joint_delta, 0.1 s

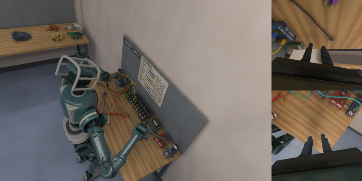R joints 128 102 -100 121 104 -101 -19, 314 -416 288, 21 19 -96, 68 -74 0, 27. L joints 102 67 -122 122 -126 88 126, 407 394 113, 22 50 -84, -91 42 1, 27. Torso joints 465. Base. Camera -135 -843 1344, 44 56 -70, 85 -51 13

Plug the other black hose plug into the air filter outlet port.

R498502497502498504498500 L476436495445538548631500 T503 B500500500
